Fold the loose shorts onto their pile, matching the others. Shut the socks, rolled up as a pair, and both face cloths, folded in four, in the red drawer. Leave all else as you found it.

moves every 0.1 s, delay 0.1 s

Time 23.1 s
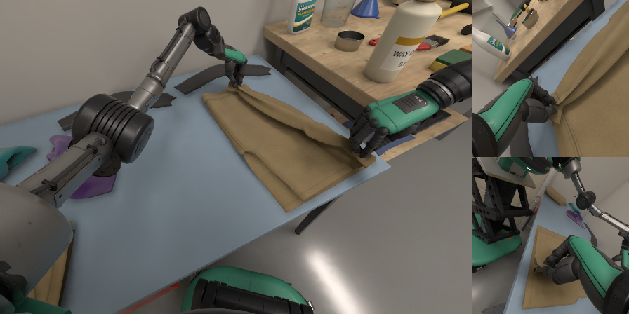C554 R565580311483598495404482477000t514535624i521548625m504551626r487548622l472549610e614557245 L493587394496600507412500452000t518457624i522444627m504452626r488453622l473452610e444554305 E512542

R476475491499499504500e500495503 L488485491
R476476490499499504500 L488484491
R476476490499499504500 L488484491500499500500
R474476490499499504500 L488486491
R474477490499499504500 L488486492
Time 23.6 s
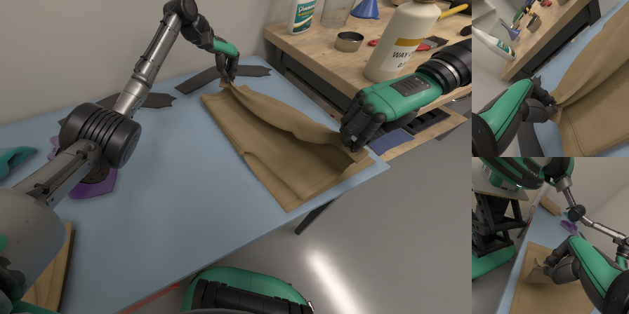C554 R553568307477597493406476475000t514535624i521548625m504551626r487547622l472549610e613556248 L487579390496600507413500451000t518457624i522444627m504452626r488453622l473452610e437557304 E512542

R475476490499499504500 L487486492
R474475490499499505500 L487484491500499500500
R474474490499499506500 L486484491
R473475489498499506500 L486485491
R473477489498499505500 L485486491499499500500
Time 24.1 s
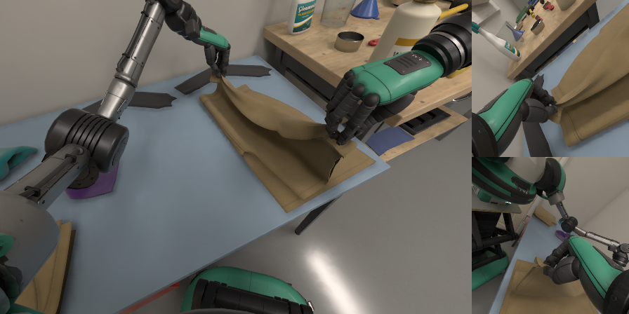C554 R539556302469595491409468474000t514535624i521548625m504551626r487547622l472549610e611556252 L481572386496600507413500450000t518457624i522444627m504452626r488453622l473452610e431558302 E512542

R473479489499499505500 L485487491
R473482489499499506500 L484488491500499500500
R472486488499499506500e495501507 L484491491500499500500
R470493487499500504500 L483495491
R470501486499500503500 L483500491
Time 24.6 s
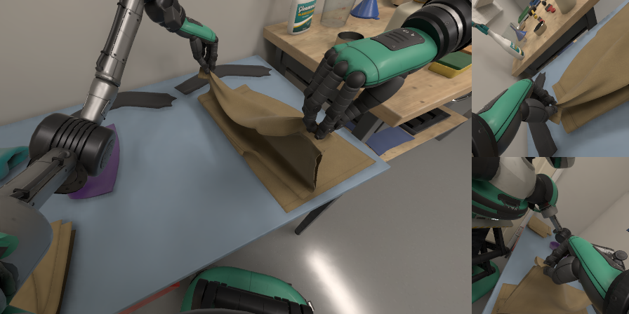C554 R525547296461591488412460474000t514535624i521548625m504551627r487547622l472549610e608556256 L473567381496600507414500449000t518457624i522444627m504452626r488453622l473452610e425559300 E512542

R478508490 L487504494
R490514495 L493507497
R504518502500499501500 L502510501
R515520506 L510511504500501500500
R524521510500499500500 L515512507
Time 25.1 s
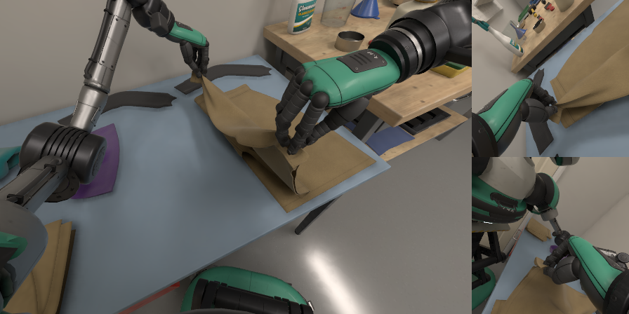C554 R519552293459590487414457473000t514535624i521548625m504551627r487547622l472549610e607560254 L470570380496600507414500449000t518457624i522444627m504452626r488453622l473452610e423561299 E512542

R530522512500499500500 L517513509500501500500
R532523513500498500500 L519513510500501500500
R533524513 L519514510500501500500
R532524513500499499500 L518514509500501500500
R530524513500499499500e505499494 L516514509500501500500
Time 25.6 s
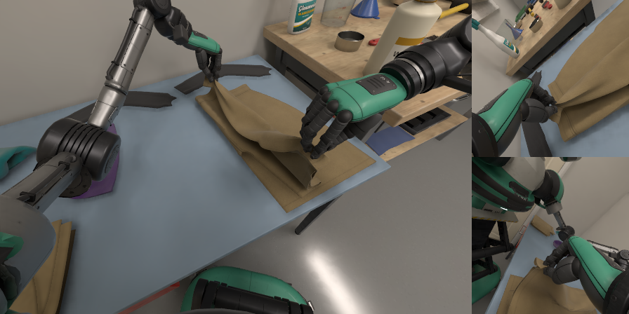C554 R534564299459590486414457472000t514535624i521548625m504551627r487547622l472549610e610563248 L478577384496600506413500450000t518457624i522444627m504452626r488453622l473452610e430561301 E512542

R527523511 L515513508501501500500
R525523510501499498500 L514514507501502500500
R524523510501499497500 L513514507
R523523510 L513513507500501500500
R523523509500499498500 L512513508500501500500
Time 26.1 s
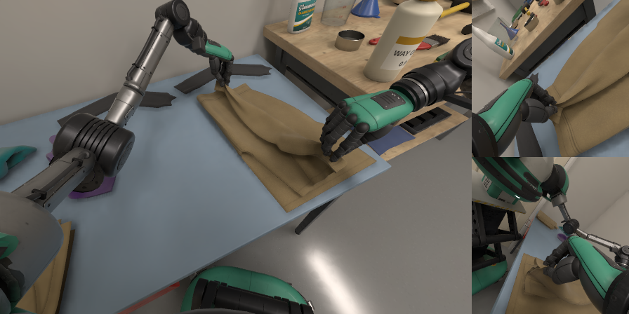C554 R547576305461591486414459470000t514535624i521548625m504551627r487547622l472549610e611563246 L485584389496600506412500452000t518457624i522444627m504452626r488453622l473452610e437560302 E512542

R524524509501499498500 L512513508
R523524509501499497500 L511514507501501500500
R521523509 L511513506
R514514505 L507509504500501500500
R506505502
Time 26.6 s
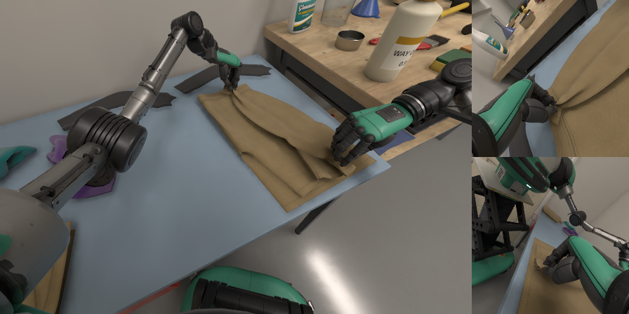C554 R559588310464592486413461469000t514535624i521548625m504551627r487547621l472549610e610564247 L491591392496600507411500454000t518457624i522444627m504452626r488453622l473452610e443558304 E512542

hold
hold
hold
hold
R494485497 L497492498
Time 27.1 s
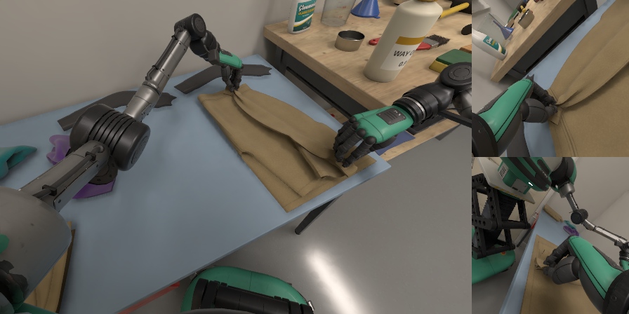C554 R559588310464592487413462469000t514535624i521548625m504551627r487547621l472549610e610564247 L491591392496600506411500454000t518457624i522444627m504452626r488453622l473452610e443557304 E512542

R488470494501500499500 L494483495500499500500
R483461492501501499500e505489501 L491478494
R482463491e504489502 L490480493500498499500
R481464491e503491503 L490481493
R480465491 L490482493500499500500
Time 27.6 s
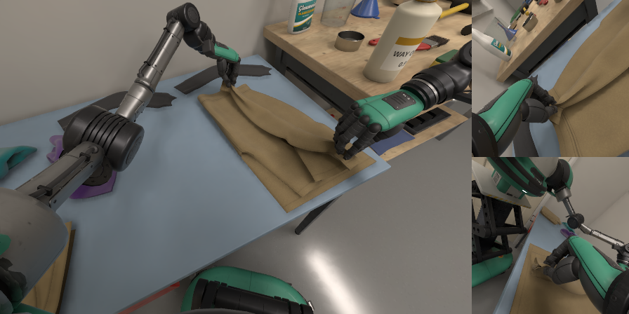C554 R553574307465593488412463469000t514535624i521548625m504551627r487547621l472549610e612560248 L488583390497600506412501453000t518457624i522444627m504452626r488453622l473452610e438558303 E512542

R479466491 L490482494500499500500
R479466490 L489482493
R478467489 L489482492500499500500
R477467489 L488482492
R476467488 L488483492499499500500
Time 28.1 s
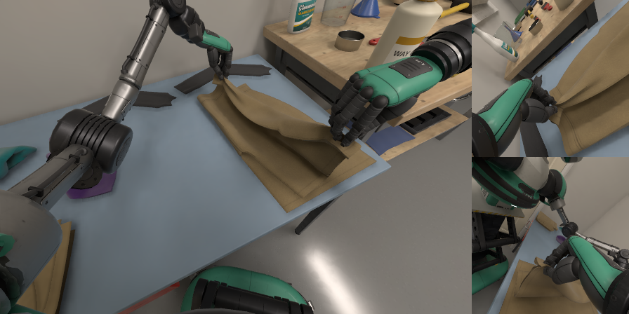C554 R542557302465593488412463469000t514535624i521548625m504551627r487547621l472549610e610556252 L483574387497600507413501451000t518457624i522444627m504452626r488453622l473452610e433558302 E512542

R475467488 L487483492
R474468487e496489511 L486483492
R473469486 L485485492500499500500
R472474485 L484488492
R471479484 L484492491
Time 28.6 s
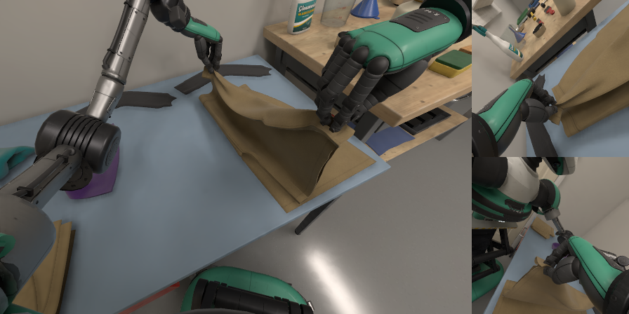C554 R529541296466593487412463469000t514535624i521548625m504551627r487547621l472549610e607552259 L476567383497600507413501450000t518457624i522444627m504452626r488453622l473452610e428558301 E512542

R469484483 L482495491
R469488483 L482498491
R479494488 L487499494
L495499497
R500500499500501501500
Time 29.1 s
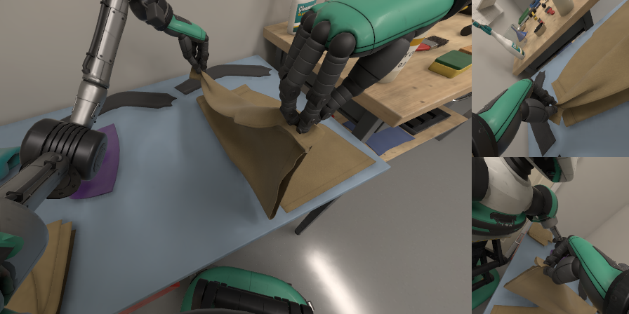C554 R517535289466593487412464469000t514535624i521548625m504551627r487547621l472549610e604551263 L469565379497600507413501450000t518457624i522444627m504452626r488453622l473452610e423559299 E512542

hold
hold
R500499500
hold
hold
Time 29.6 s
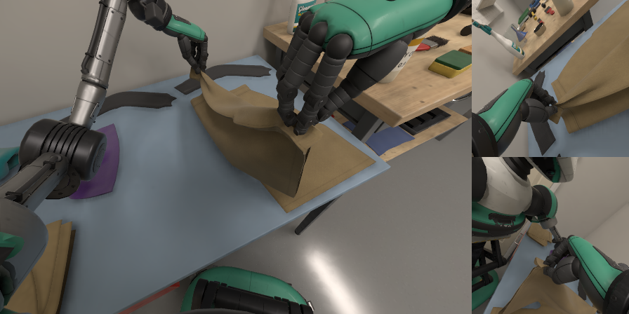C554 R517536289465593488412463470000t514535624i521548625m504551627r487547621l472549610e604551263 L469565379497600506413501450000t518457624i522444627m504452626r488453622l473452610e423559299 E512542

hold
hold
hold
hold
hold
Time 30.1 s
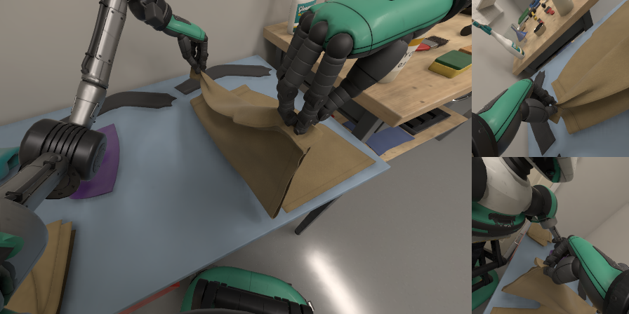C554 R517536289465593488412463470000t514535624i521548625m504551627r487547621l472549610e604551263 L469565379497600506413501450000t518457624i522444627m504452626r488453622l473452610e423559299 E512542

hold
hold
hold
hold
hold
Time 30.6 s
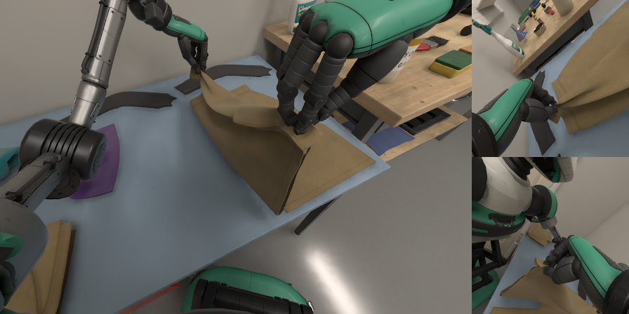C554 R517536289465593488412463470000t514535624i521548625m504551627r487547621l472549610e604551263 L469565379497600506413501450000t518457624i522444627m504452626r488453622l473452610e423559299 E512542

hold
hold
hold
hold
hold
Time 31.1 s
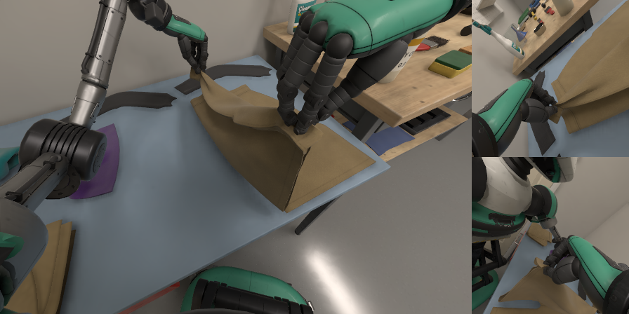C554 R517536289465593488412463470000t514535624i521548625m504551627r487547621l472549610e604551263 L469565379497600506413501450000t518457624i522444627m504452626r488453622l473452610e423559299 E512542

hold
hold
hold
hold
hold
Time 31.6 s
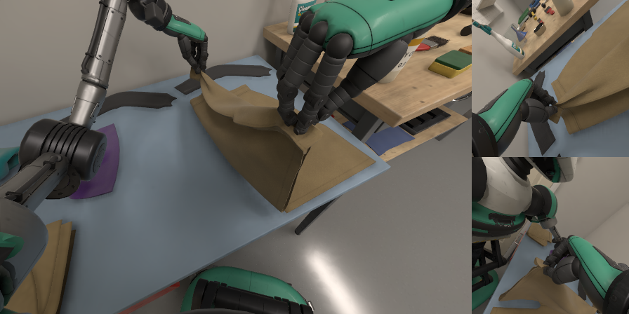C554 R517536289465593488412463470000t514535624i521548625m504551627r487547621l472549610e604551263 L469565379497600506413501450000t518457624i522444627m504452626r488453622l473452610e423559299 E512542

hold
hold
hold
hold
R505510501 L502503502
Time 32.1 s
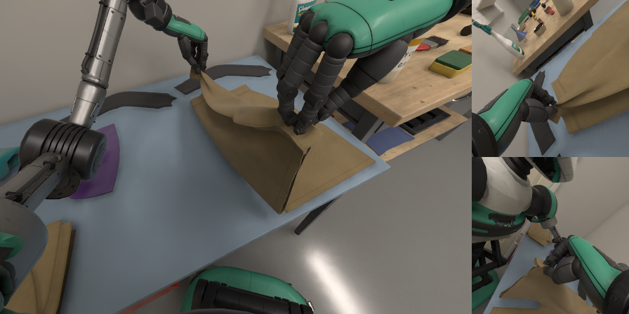C554 R517536289465593488412463470000t514535624i521548625m504551627r487547621l472549610e604551263 L469565379497600506413501450000t518457624i522444627m504452626r488453622l473452610e423559299 E512542

R510519504501500500500 L505507504500500501500
R515524506 L508510505
R517520507 L509509505
R520518508e510505486 L509509505
R522516509500500500500e509503487 L510508506
